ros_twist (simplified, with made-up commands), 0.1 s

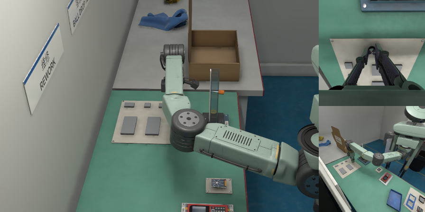R 525 -527 32, 0 0 -100, 22 98 0, 17. Base. Camera 716 845 1059, -8 -81 -58, -99 13 -4

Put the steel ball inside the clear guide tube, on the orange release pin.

twist: {linear: {x: 0.000, y: 0.002, z: 0.081}, angular: {x: 0.00, y: 0.00, z: 0.00}}
gripper: {position: 0.013}
cmd_vel: {linear: {x: 0.000, y: 0.000}, angular: {z: 0.00}}
